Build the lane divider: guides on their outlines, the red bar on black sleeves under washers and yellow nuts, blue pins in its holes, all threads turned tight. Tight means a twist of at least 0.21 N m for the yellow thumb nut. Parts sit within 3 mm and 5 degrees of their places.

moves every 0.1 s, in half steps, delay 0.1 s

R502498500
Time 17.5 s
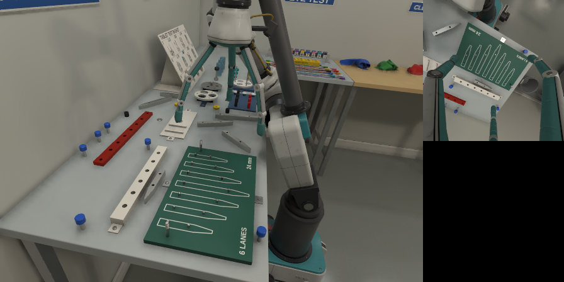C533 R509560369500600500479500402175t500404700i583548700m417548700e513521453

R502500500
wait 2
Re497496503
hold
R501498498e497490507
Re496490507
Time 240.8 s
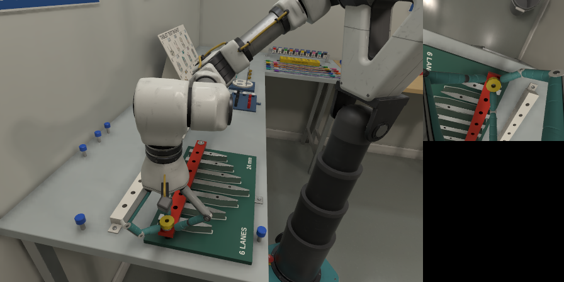C533 R483613333499600500404499526033t500477667i519511667m480511667e505554421

R503498497500364498500e462452513
R504498499500364500500
R502498500500364500500
R502498500500366500500
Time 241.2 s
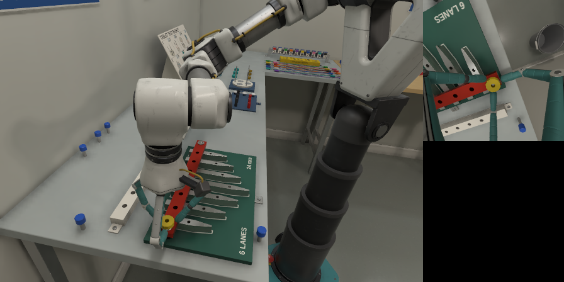C533 R483613333499600500415500447034t500477667i520512667m480512667e498546423

R502496500500366500500t500499500
R502498500500366500500e473456500
R502498500502364500500
R501498498502364500500
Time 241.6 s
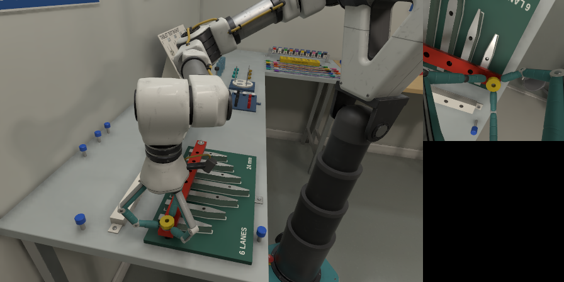C533 R483613333500600500481500402034t500476667i520512667m480512667e494539424

R501498498500364500500
R504498499500364500500
R502498500500366500500e482458502
R504498499500366500500
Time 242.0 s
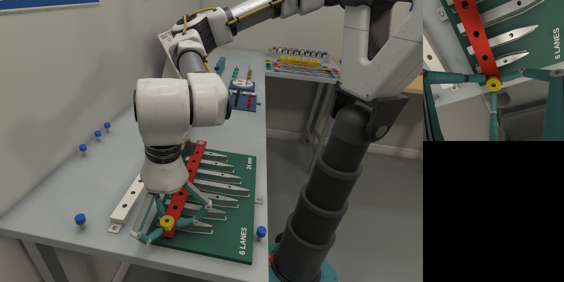C533 R483613333500600500560500420034t500476667i520512667m480512667e490532424

R502496500500366500500
R502498500500364500500
R502498500500364500500
R502498500500364500500
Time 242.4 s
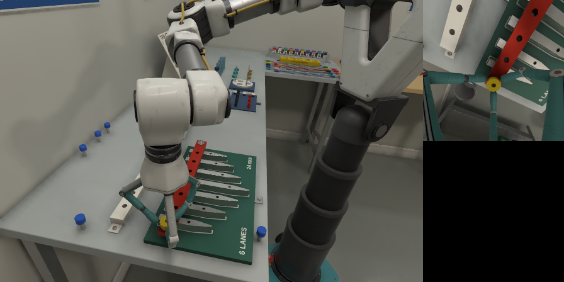C533 R483613333500600500599500489034t500476667i520512667m480512667e488525424

R503498497500364500500
R504498499500364502500e490466492
R501496498500368502500
R502496500500386500500
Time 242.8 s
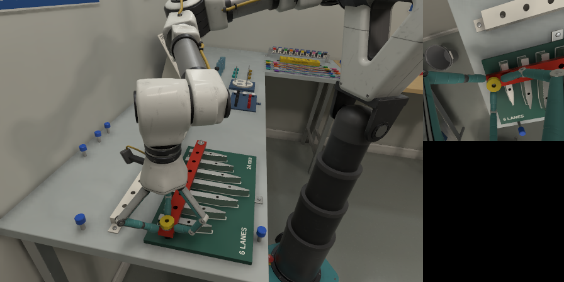C533 R483613333500600500575500566034t500476667i520512667m480512667e486520422

R502498500500410500500
R504498499500444500500
hold
hold
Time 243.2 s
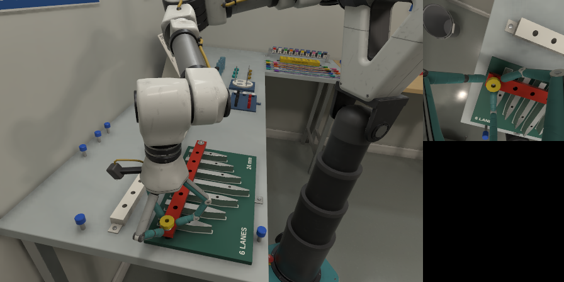C533 R483613333500600500534500594034t500476667i520512667m480512667e485516422

hold
hold
R502498500500506500500t500504500i496498500m504498500
R502498500500514500500
R502498500500532500500t500504500i496498500m504498500
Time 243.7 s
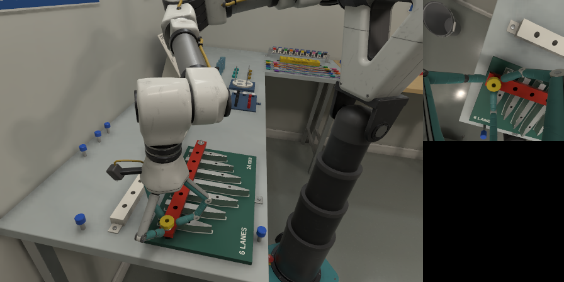C533 R483613333500600500534500594033t500477667i520512667m480511667e485516422

R501498498500552500500t500499500i500499500m501500500
R501500498500584500500t500504498i495497497m506496497
R502500500500610500500t500509495i489494494m511493493
R502498500500628500500t500512494i485492492m515490491e507526503
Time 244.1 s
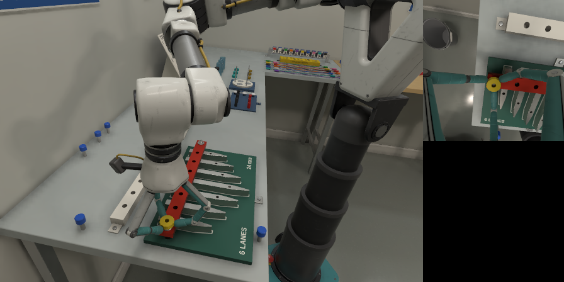C533 R483613333500600500559500580027t500480666i518509667m484511667e486518422

R501498498500634500500
R501498498500634500500m513491492
R501498498500634500500i486494493
R502498500500636500500e509526502
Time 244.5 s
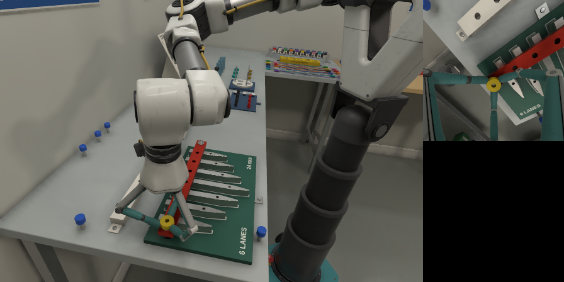C533 R483613333500600500599500515023t500482665i517508666m485510666e487523423

R501498498502636500500
R504496499502636500500
R503498497500636500500
R501498498500636500500
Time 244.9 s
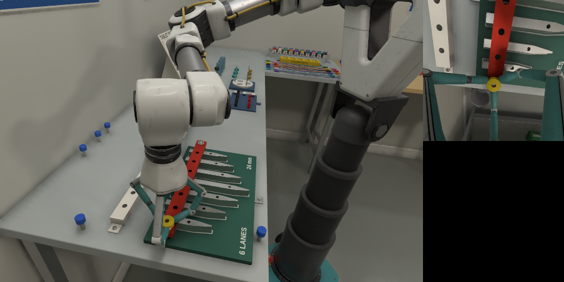C533 R483613333500600500578500437023t500482665i516508666m485510666e489528424

R503498497500636500500
R501498498500634500500
R501498498500634500500
R501498498500636500500e520536497
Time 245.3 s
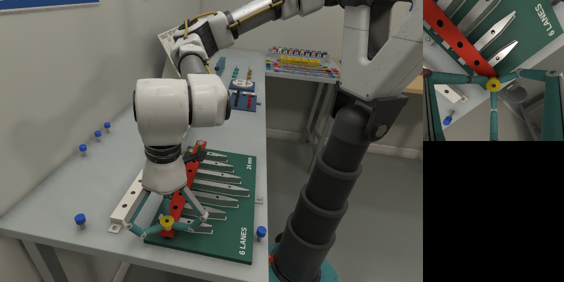C533 R483613333500600500507500400023t500482666i516508666m485510666e492535424

R501498498500636500500
R501496498500636500500
R501498498500636500500
R501498498502636500500e526540490
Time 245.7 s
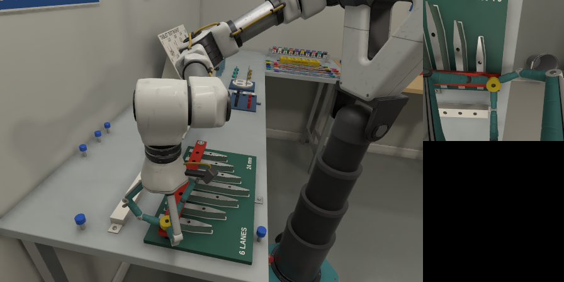C533 R483613333500600499431500427023t500482666i516508666m485510666e496542424

R501498498502636500500
R501498498502634500500
R501498498500634502500
R501498498500634502500e540542485
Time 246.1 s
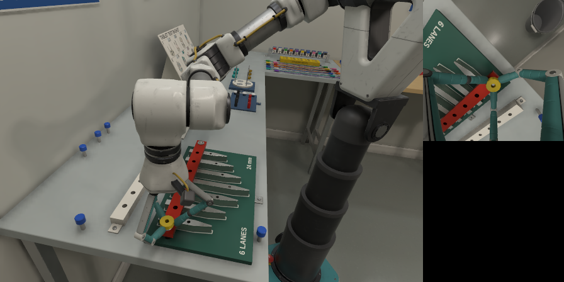C533 R483613333500600500400500501023t500482666i516508666m485509666e501550422

R501498498500632502500
R502498500500616500500
R502498500500592500500
R502498500500556500500
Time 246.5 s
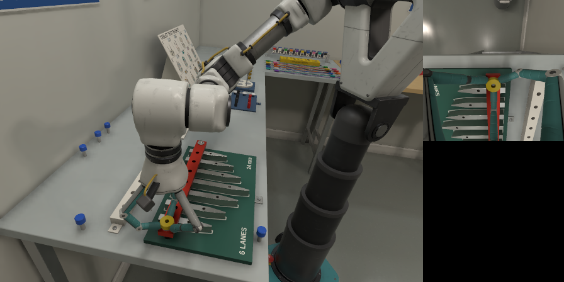C533 R483613333500600500430500571023t500482666i516508666m485510666e509558419

hold
hold
hold
hold
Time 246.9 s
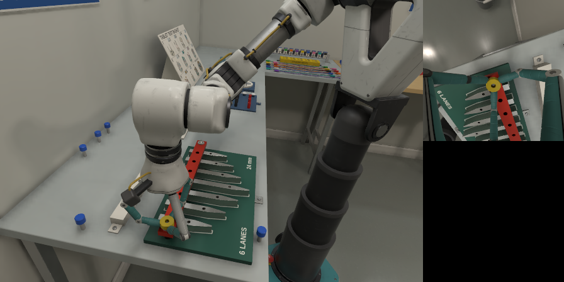C533 R483613333500600500449500586023t500482666i516508666m485510666e512560418

R501498498500496500500t500505497i493497497m507496497
R501498498500486500500t500499500i499500500m501500500e488490503
R501498498500468500500i501500500m499500500
R502498500500446500500t500499500i501500500m499501500
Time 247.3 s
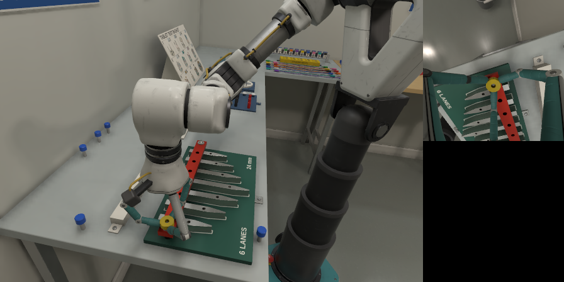C533 R483613333500600500447500585025t500481666i516508666m484510667e511560418

R504498499502414500500t500498500i502500500
R502498500502386500500t500497500i502501500m499502500e457458518
R504498499500366500500
R502498500500358500500t500500499
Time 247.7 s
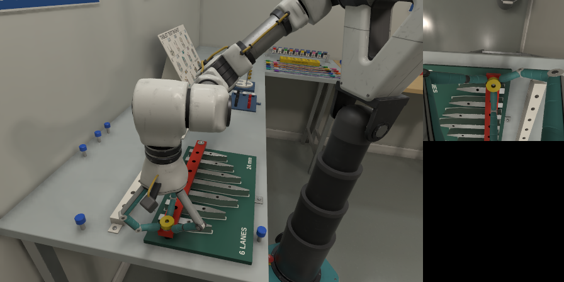C533 R483613333500600500415500552029t500478666i518509667m482511667e506555420

R502498500500356500500t500500501i501501500m499500500
R504498499500356500500t500499501m498500500e462448513
R502498500500356500500t500499502i501501501
R502498500500356500500t500499501i501501501
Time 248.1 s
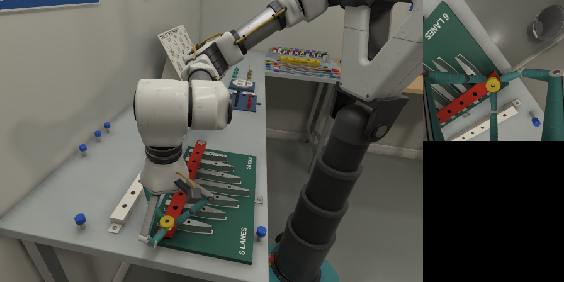C533 R483613333499600500405499468032t500477666i520511667m481512667e499547423

R502498500502358500500
R502498500502358500500
R501496498502356500500
R503498497500356498500e476454502
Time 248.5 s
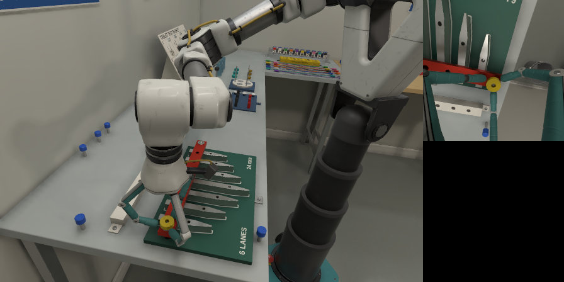C533 R482613333499600500463500407034t500477667i521511668m479512667e494539424

R503498497500356498500
R502498500500356500500
R502496500500356500500
R502498500500356502500
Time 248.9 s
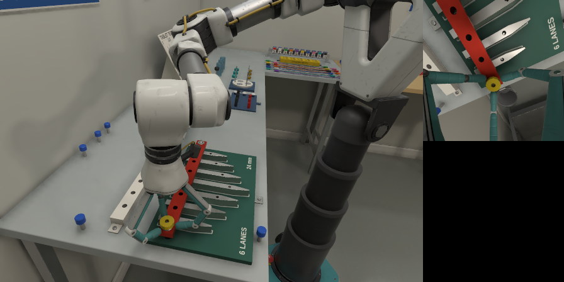C533 R483613333500600500548500412034t500476667i521511668m479512667e490531424

R504498499500356500500
R502498500500360500500e486462495
R502498500500380500500
R502496500500408502500
